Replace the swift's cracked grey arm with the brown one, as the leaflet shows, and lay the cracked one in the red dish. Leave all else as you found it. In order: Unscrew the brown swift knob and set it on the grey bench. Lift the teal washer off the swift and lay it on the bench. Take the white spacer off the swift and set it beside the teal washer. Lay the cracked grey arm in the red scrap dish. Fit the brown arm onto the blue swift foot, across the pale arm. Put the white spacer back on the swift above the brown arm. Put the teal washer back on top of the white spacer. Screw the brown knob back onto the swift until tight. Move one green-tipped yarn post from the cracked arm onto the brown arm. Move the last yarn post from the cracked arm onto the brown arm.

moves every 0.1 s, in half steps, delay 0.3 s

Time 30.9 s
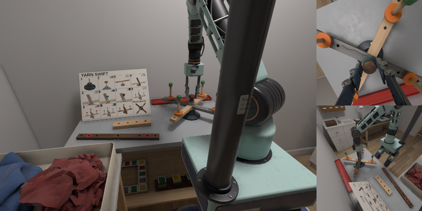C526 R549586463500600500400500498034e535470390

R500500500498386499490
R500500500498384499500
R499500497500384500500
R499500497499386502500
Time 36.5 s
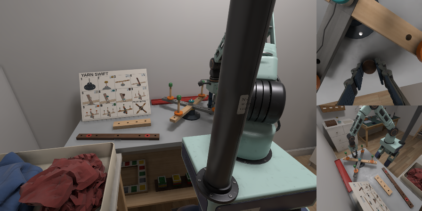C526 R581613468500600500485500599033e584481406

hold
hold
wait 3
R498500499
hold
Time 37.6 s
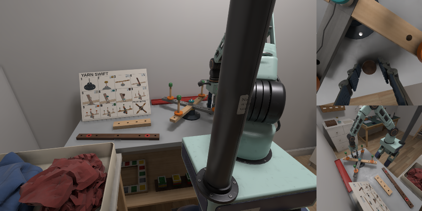C526 R581613468500600500486500599050e584481406

R482444502500526500500
R468434501500548500500
R455428500500566500500
R448426497498576499500
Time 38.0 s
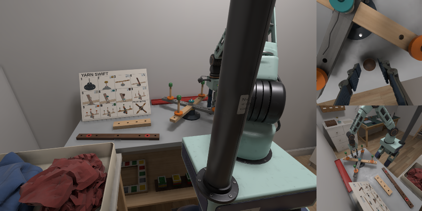C526 R580604468500600500495500600050e582477402

R442430495498578499500
R437436491500580500500
R433446485500580500500
R435472484499578502500
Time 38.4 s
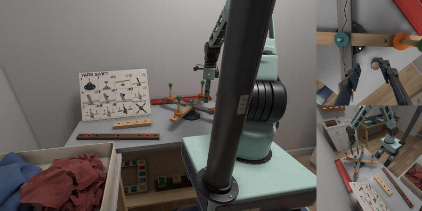C526 R569588467500600500547500588050e571469395

R439496486499578502500
R449516489498574499500
R457526494498566499500
R475536497500542500500
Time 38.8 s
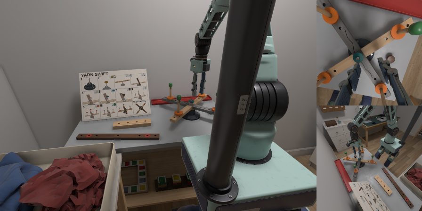C526 R555582464500600501589500546050e562465390

R492540499502518501500
R498534499499506502500
R500524500499502502477
R499512502
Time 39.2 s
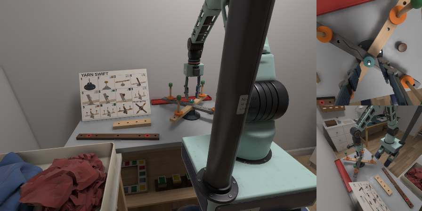C526 R549589463501600500599499515050e557467393

R500504500500498500500
hold
hold
hold
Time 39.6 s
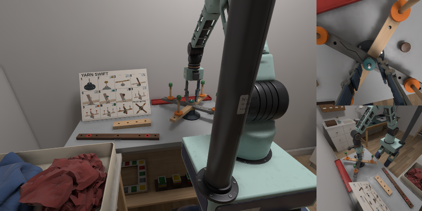C526 R549592463500600500599500514034e557469395

R500500500500500500491
hold
hold
R500488500
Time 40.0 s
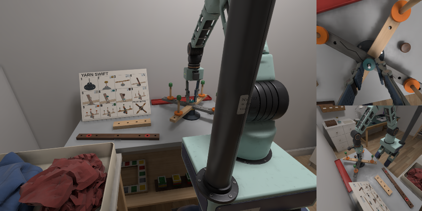C526 R549592463500600500599500514033e557469395

R501476498
R500462496
R500458489
R502468467
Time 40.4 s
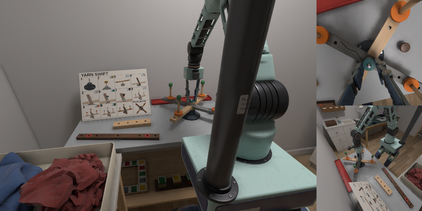C526 R549589463500600500599500514033e557468394

R506490445
R510518429
R514544424
R513562426500500500500
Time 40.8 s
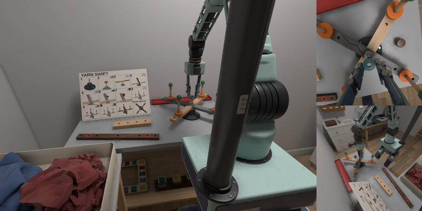C526 R549583456500600500599500514033e558463386

R512570428
R513572432
R511572436
R509566443
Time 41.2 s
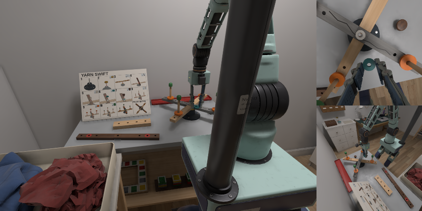C526 R552596440500600501599500514033e559461382

R504556455
R504542474
R502532488
R501522496
